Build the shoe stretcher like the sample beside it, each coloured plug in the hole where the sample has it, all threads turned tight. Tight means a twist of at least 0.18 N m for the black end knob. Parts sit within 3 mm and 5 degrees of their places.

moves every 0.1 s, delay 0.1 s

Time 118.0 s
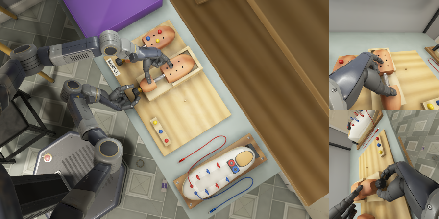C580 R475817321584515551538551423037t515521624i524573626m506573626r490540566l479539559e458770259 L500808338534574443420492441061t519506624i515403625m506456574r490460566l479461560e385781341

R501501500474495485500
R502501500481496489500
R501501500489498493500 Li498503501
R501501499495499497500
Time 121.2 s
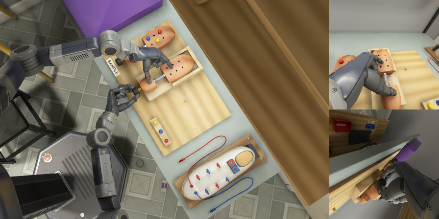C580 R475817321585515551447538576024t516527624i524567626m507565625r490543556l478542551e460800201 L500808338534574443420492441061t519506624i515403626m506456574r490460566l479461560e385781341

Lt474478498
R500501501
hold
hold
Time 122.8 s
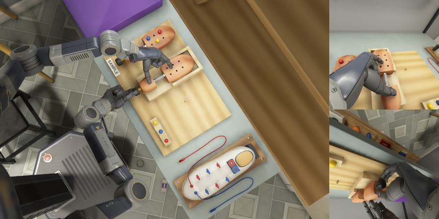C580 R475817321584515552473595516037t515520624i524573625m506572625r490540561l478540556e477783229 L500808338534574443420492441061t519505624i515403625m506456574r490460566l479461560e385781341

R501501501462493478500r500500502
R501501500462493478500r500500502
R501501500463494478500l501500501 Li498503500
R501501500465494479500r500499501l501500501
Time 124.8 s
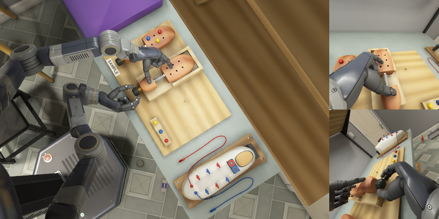C580 R475817321584516551551506414031t515524625i524570625m507569625r490540566l478539559e446771262 L500808338534574443420491441061t519505624i515403625m506456574r490460566l479461560e385781341

R502501501523505514500t501503498i499502499m500501498e522493498
R502501501528506517500t502508497i498501499m499499498r500501498l501501498
R502501501531506519500t503510497i498500499m499497498r500500497
R502501500533506520500t503510498i499495499m500494499r500500497l501501497
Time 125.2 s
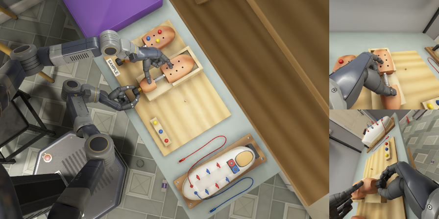C580 R475817321585515551541542419026t514527624i524568625m507567625r490540565l479539559e455769261 L500808338534574443420491441061t519505624i515403625m506456574r490460566l479461560e385782341

R502501500534506520500r500500497 Li498503500
R502501500535507521500t502509498m500495498r500500497l500500498 Lt474478498
R502501500536507522500r500500497l500500498
R502501500537507523500t502510498r500500497l500500498e526515464
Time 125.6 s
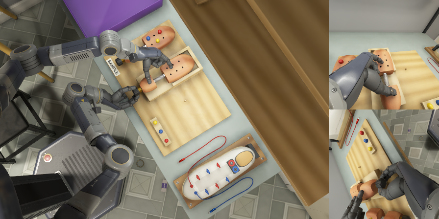C580 R475817321585515551514586451025t515527624i524568625m507567626r490540562l479540556e469772252 L500808338534574443420491441061t519505624i515403625m506456574r490460566l479461560e385782341

R501501500538507523500 Li498503501
R501502500537507522500r500501497l500501498
R501502500536507522500
R501502500535506521500
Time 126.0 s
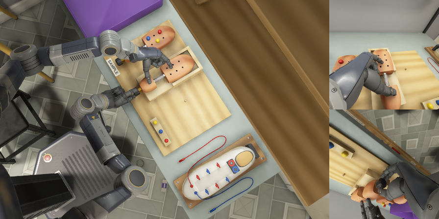C580 R475817321585515550479598505025t514527624i524568625m506567625r490540559l479540553e478780234 L500808338534574443420492441061t519505624i515403626m506456574r490460566l479461560e385782341

R501502501532505520500r500501499l500501498
R501502501529505518500
R501502501528505516500 Li499503500
R501502501525504515500r499501499
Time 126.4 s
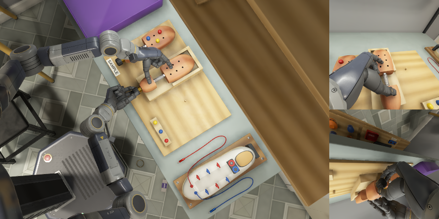C580 R476817321585516550456573552024t514528624i524568625m506566625r490541557l478542551e475790215 L500808338534574443420492441061t519505624i515403626m506456574r490460566l479461560e385782341

R500502501522503513500
R500502501517502510500
R500502501510501506500
R500502502504500503500
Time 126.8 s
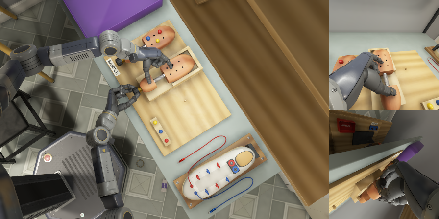C580 R476817321585515551448541575024t514527624i524568625m506566625r490542556l478542551e463798202 L500808338534574443420492441061t519505624i515403625m506456574r490460566l479461560e385782341

R500501502501500501500
R501501501
hold
Rt502509498m500498500r500501500
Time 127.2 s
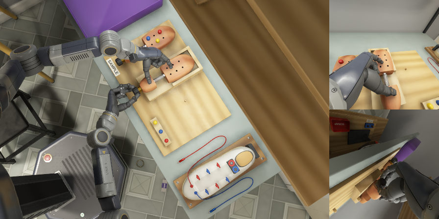C580 R476817321585515551447537576024t515527624i524567625m506566624r490542556l478542551e461799201 L500808338534574443420492441061t519505624i515403625m506456574r490460566l479461560e385782341

R501502501497499499500t501504500i500498500m500499500
R501502501493499496500t500499500i500501500m500501500r500499500
R501501501487498492500t500498500i500502500m500502500r500499500
R501501501481497489500t500497500i500503500m500503500
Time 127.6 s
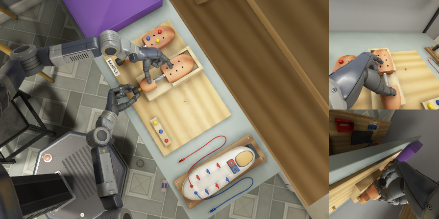C580 R475817321585515551448545573027t515525625i524568626m506566625r490542556l478542551e463798202 L500808338534574443420492441061t519505624i515403625m506456574r490460566l479461560e385782341

R501502501476495487500t500497500i500504500m500504500
R501502501473495485500t500496500m500504500r500500503l500499503
R501501501471495483500r500499504 Li499503500
R500501501469495482500m500502501r500497505l501498506
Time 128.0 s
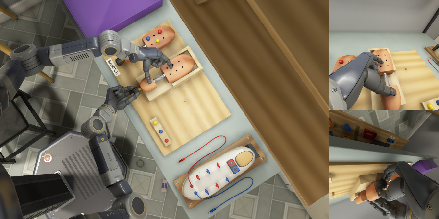C580 R476817321585515551458578546035t515522625i524572626m506571625r490542558l478541552e475790215 L500808338534574443420492441061t519505624i515403625m506456574r490460566l479461560e385782341

R501501500466494481500r500499506l500499504e507472548
R501501500464494479500m500501500l500500503
R501500500463494478500r500501503l500500502 Li499503501
R501501500462493478500r500500502 Li500503501
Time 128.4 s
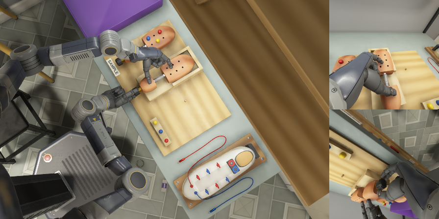C580 R475817321585515551486599495037t515521625i524573626m506572625r490540564l478540557e478779235 L500808338534574443420491441061t519506624i515403625m506456574r490460566l479461560e385781341

R501501500462493479500 Lt474478498
R501501500463494479500r500500501l501500501
R501501501465494479500
R501501500466494480500
